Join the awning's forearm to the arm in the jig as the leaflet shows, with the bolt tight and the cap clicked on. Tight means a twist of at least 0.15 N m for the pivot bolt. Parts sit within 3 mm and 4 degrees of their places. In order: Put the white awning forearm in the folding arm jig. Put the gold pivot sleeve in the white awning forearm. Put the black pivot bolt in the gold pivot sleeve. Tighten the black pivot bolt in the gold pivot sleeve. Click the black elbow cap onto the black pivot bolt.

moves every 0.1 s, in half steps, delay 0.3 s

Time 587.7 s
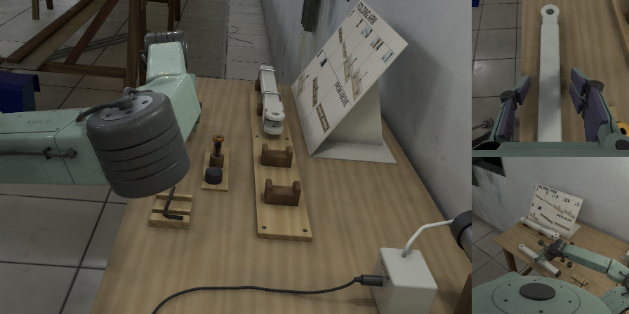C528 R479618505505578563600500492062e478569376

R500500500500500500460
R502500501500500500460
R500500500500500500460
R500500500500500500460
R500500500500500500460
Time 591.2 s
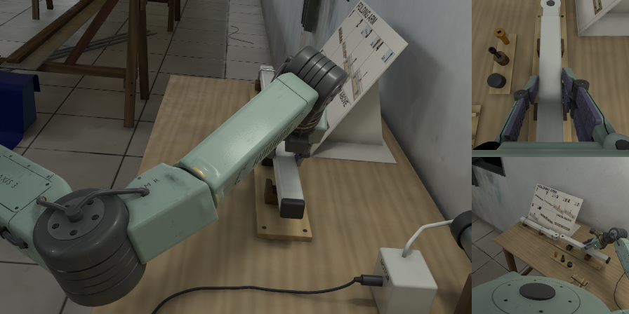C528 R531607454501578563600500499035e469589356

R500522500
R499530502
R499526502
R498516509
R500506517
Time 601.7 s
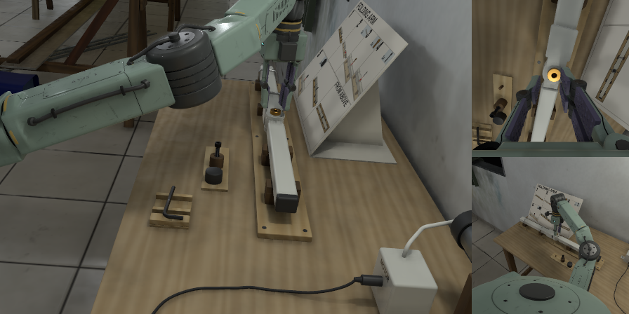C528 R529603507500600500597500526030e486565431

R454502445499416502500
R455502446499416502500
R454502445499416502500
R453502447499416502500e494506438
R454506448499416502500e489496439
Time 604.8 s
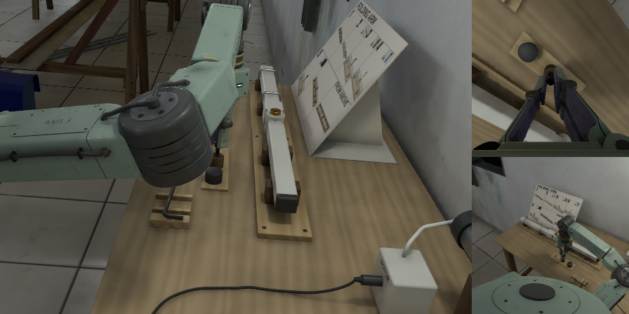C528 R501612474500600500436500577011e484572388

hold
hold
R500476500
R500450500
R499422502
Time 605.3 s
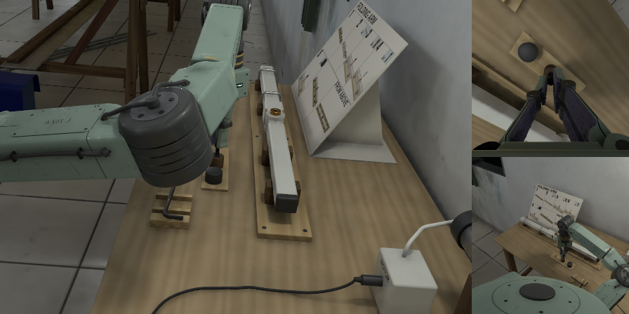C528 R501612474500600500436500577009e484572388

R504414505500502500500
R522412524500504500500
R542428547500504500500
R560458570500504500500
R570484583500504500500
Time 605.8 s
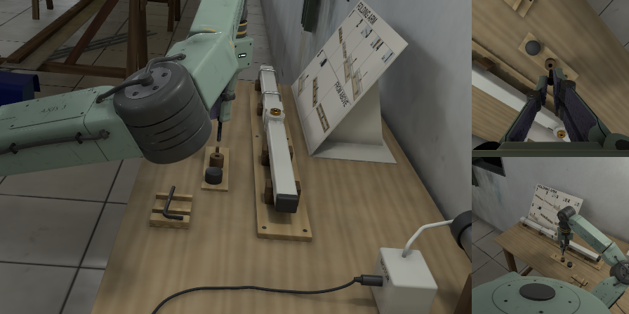C528 R502596475500600500437500577009e483565390

R575500587500504497500
R577504588500504497500
R575504584501504496500
R568506579
R551516559501502496500
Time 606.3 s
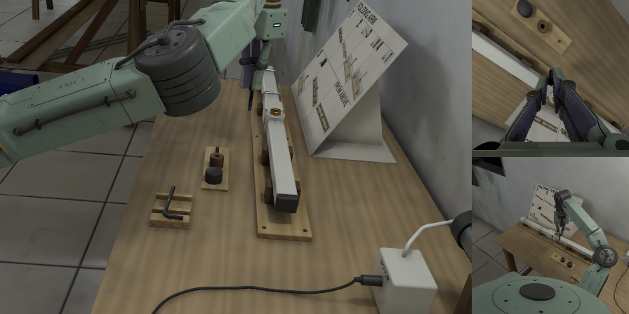C528 R518588494498600499439499580008e485560414

R532524537
R518520516500502497500
R506510505
hold
hold
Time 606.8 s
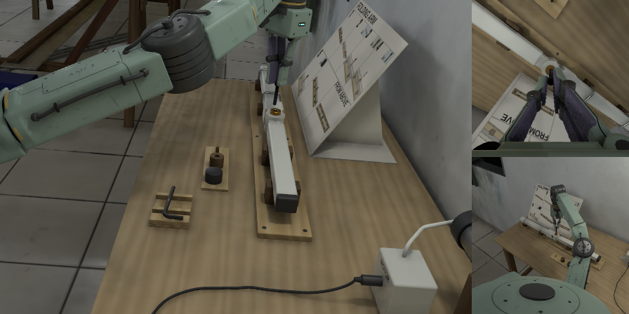C528 R531591509499600500441500581008e483562439

R501506498
R501512498
R501518498
R500520500
R502518501
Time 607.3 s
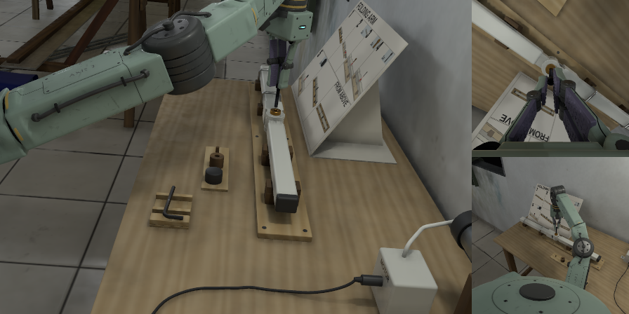C528 R531593509500600500442500581008e483562439

R502520501
R501526498
R501534498
R500534500
R499532502
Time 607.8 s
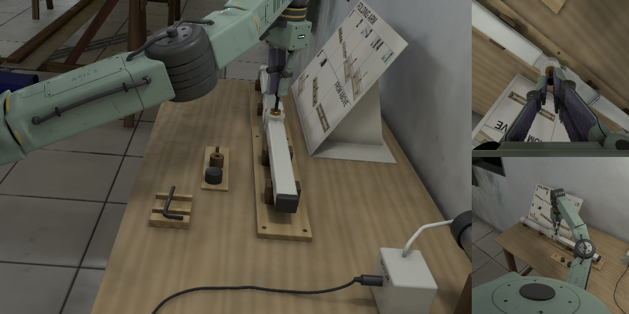C528 R532598509500600500441500581008e484565437

R500520500
R500508500
R500506500502500501500
hold
hold
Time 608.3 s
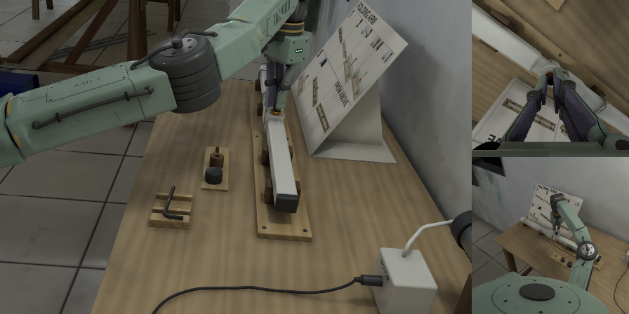C528 R531604509500600500441500581008e486568435

R500506500500544500500
R500506500500588500500
R500506500500610500500
R500506500500610500500
R500506500500612500500
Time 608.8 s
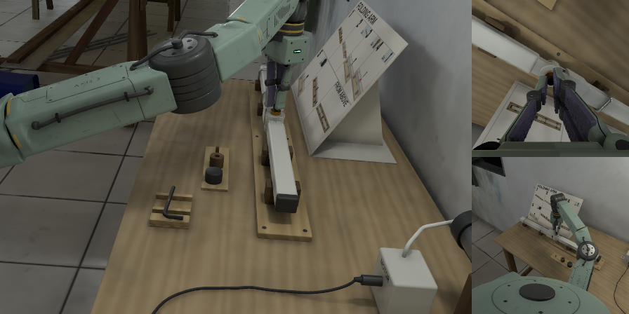C528 R531604509500600500459500591008e486568434

R500506500500614500500
R500504500500612500500
R500504500500614500500
R502504501500614500500
R502504501500614500500
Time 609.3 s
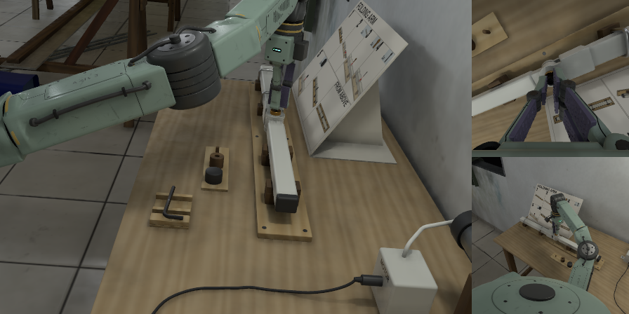C528 R531604509500600500552500586008e486566434

R502504501500612500500
R502504501500612500500
R502504501500610500500
R502504501500614500500
R502504501500612500500
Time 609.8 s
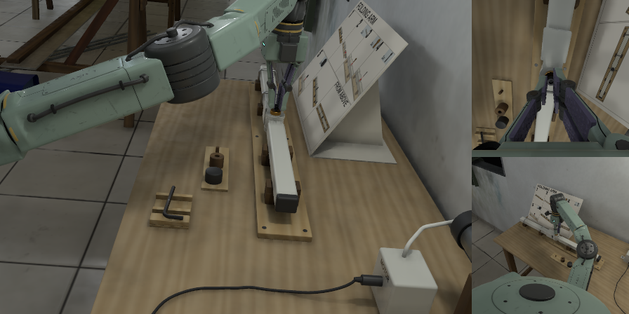C528 R531604509500600500600500504008e485564434

R503504500500612500500
R503504500500612500500
R503504500500612500500
R503504500500612500500e493484500
R503504500500612500500
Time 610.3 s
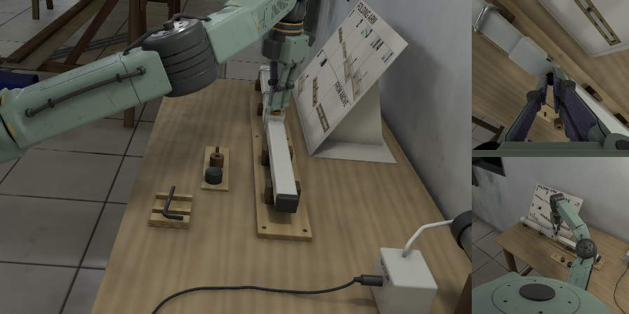C528 R531604509500600500558500419008e484562434

R503504500500614500500
R503504500500614500500
R503502500500614500500
R501502498500610500500
R501502498500612500500e501502498
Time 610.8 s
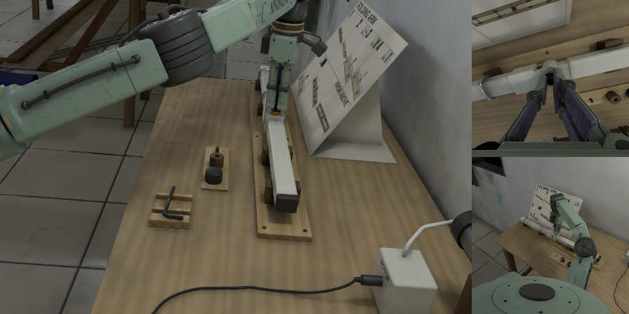C528 R531604509500600500474500403008e483558435

R501502498500614500500
R501502498500612500500
R501502498500604500500
R501502498500566500500
R501502498500528500500
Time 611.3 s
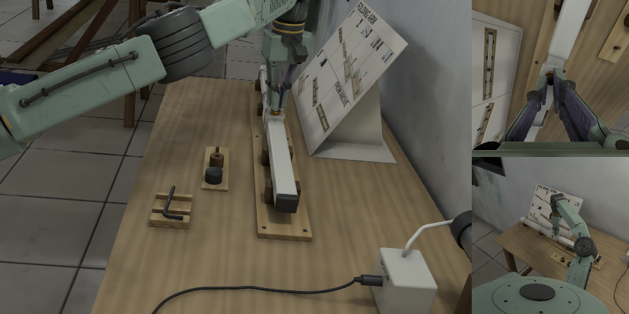C528 R532604509500600500405500470008e482557435

hold
hold
R500502500500500500514
R501502498500500500513
hold
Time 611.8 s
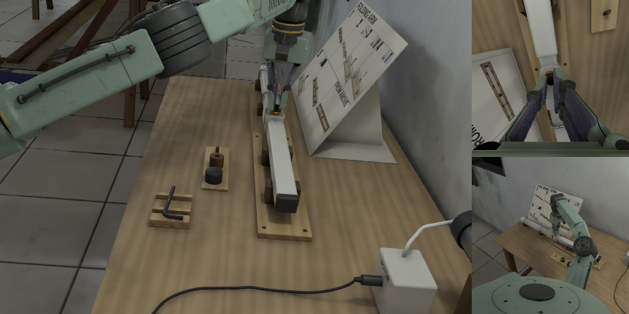C528 R532604509500600500402500519008e481556435

R500500500500498500500
R499498502500492500500
R500500503500454500500
R500500503500414500500
R499500502500392500500
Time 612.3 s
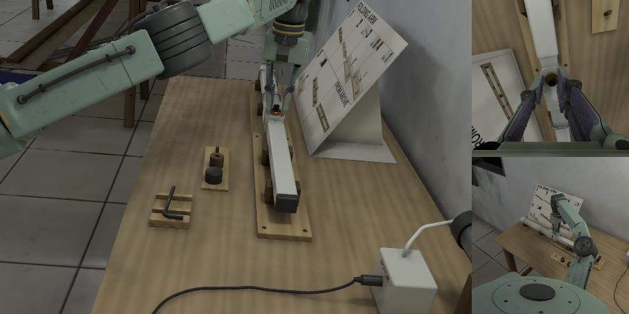C528 R532605509500600500402500519022e481556435

R500500500500388500500
R500500500500386500500
R500500500500386500500
R500500500500384500500
R500500500500386500500
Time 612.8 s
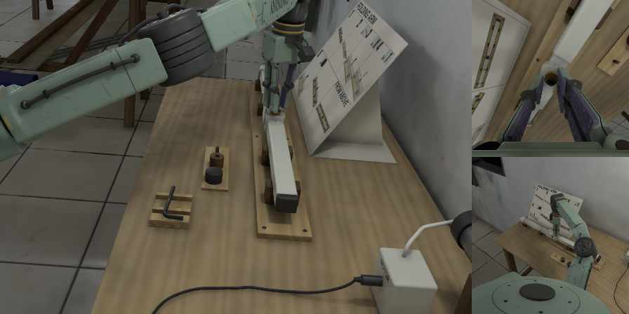C528 R532605509500600500418500443022e482558435

R499500502500386500500
R499500502500388500500
R497500500500386500500
R498500499500388500500
R500500497500386500500
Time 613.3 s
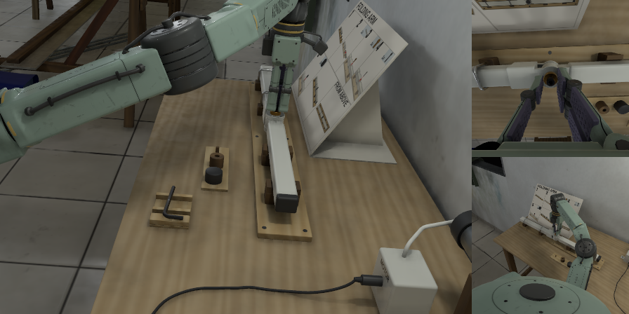C528 R532605509500600500505500400022e484561435

R500502500500386500500
R500500500500386500500
R500500500500388500500
R498500499500388500500
R498500499500386500500
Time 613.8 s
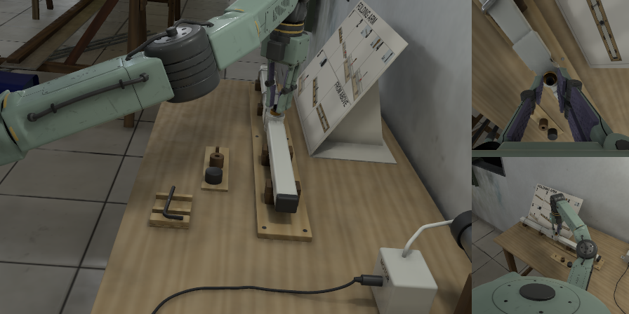C528 R531605509500600500587500451022e485564434

R500500500500388500500
R501500498500384500500
R501500498500384500500
R501500498500388500500
R500500500500390500500
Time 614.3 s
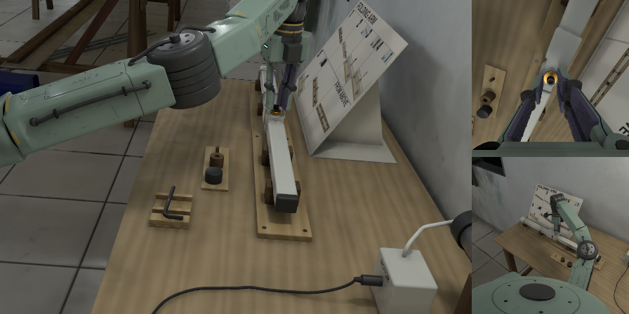C528 R531605509500600500588500547022e486566434

R502502501500386500500
R502500501500388500500
R500500500500394500500
R500500500500430500500
hold
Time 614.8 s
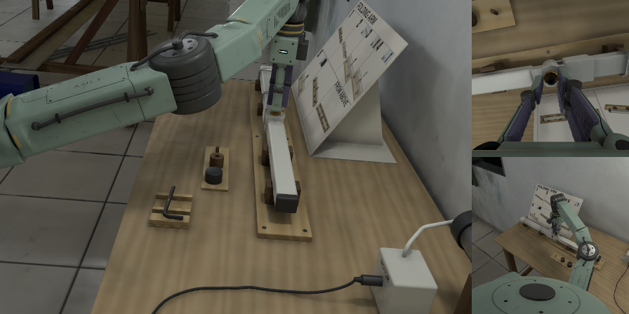C528 R532605509500600500507500600022e486568434

hold
R500500500500500500478
hold
hold
hold
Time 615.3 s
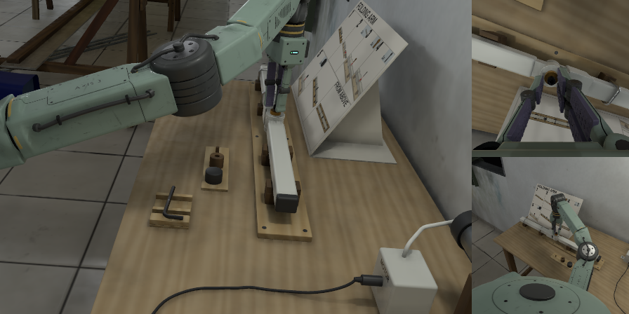C528 R532605509500600500467500594022e487569434

hold
hold
hold
hold
hold
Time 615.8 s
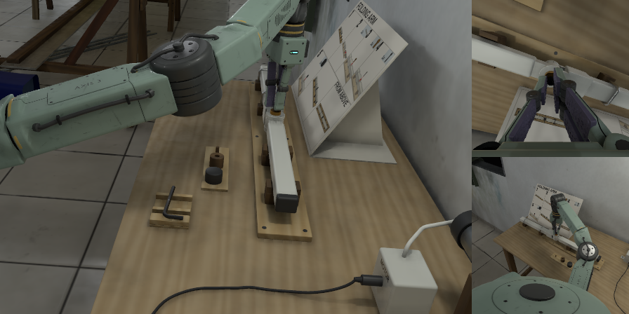C528 R531605509500600501467499594009e487569434

hold
R500500500498544499500
R500500500498590499500
R500500500500614500500
R500500500500612500500
R500500500500612500500
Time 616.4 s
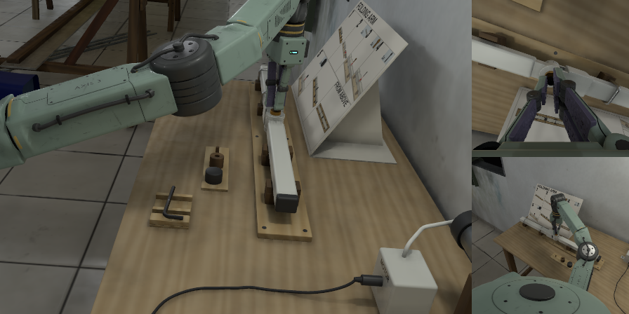C528 R531605509500600500476500597009e487569434

R500500500500614500500
R502500501500612500500
R502500501500614500500
R502500501500616500500
R502500501500616500500
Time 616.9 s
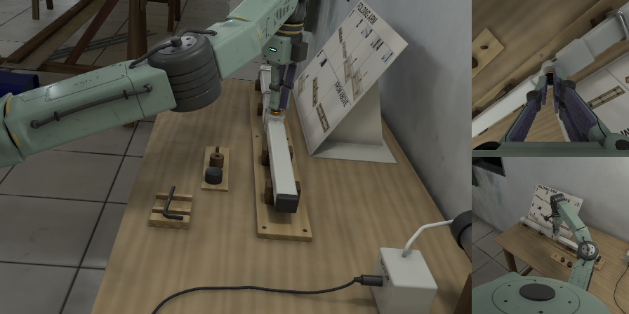C528 R531605509500600500569500572008e486567434

R502500501500614500500
R502502501500612500500
R502502501500614500500
R503502500500612500500
R503502500500612500500
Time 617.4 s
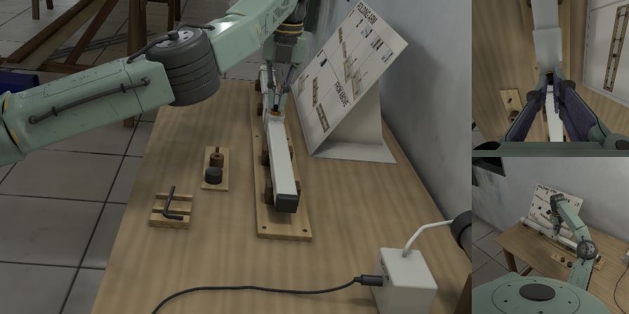C528 R531605509500600500598500480008e485565434

R503502500500614500500
R503502500500612500500
R503502500500612500500
R503502500500612500500
R503502500500612500500
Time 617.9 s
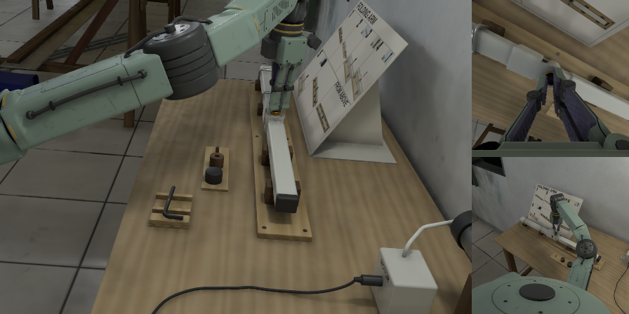C528 R531605509500600500535500406008e484563434

R503502500500612500500
R503502500500614500500
R501502498500616500500
R501502498500614500500
R501502498500614500500
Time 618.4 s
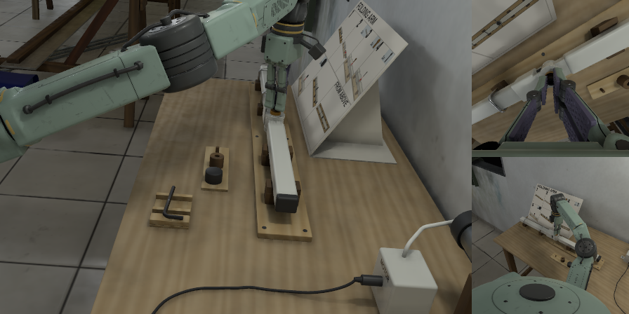C528 R531605509500600500441500419008e483560434

R501502498499606502500
R501502498500566500500
R501502498500526500500
hold
hold
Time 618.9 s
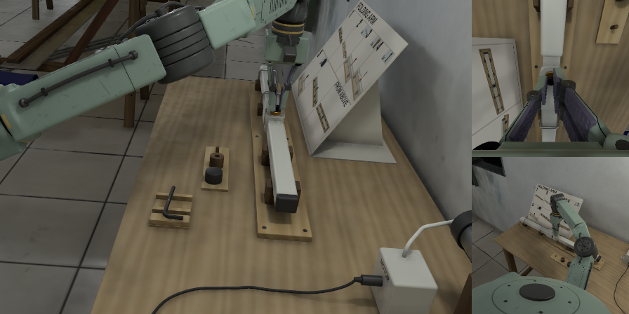C528 R532605509500600500400500498008e482557435

R500502500500500500515
R501502498500500500513
hold
R500500500
R499498502500492500500
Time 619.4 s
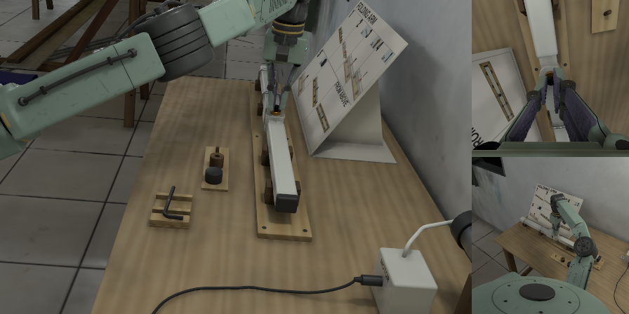C528 R532605509500600500402500518010e482557434

R500498503500454500500
R500500503500414500500
R499500502500392500500
R500500500500390500500
R500500500500386500500
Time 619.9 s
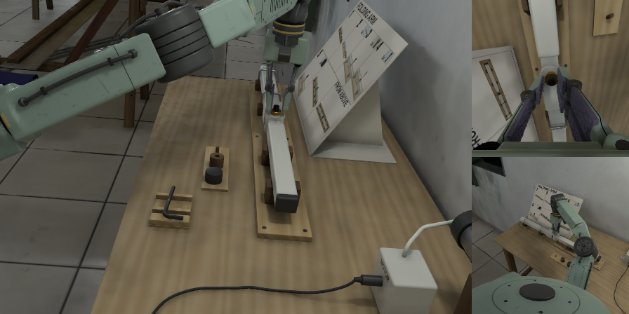C528 R532605509500600500400500507022e482557435

R499502502500388500500
R499500502500386500500
R500498500500386500500
R500500500500384500500
R500500500501386498500
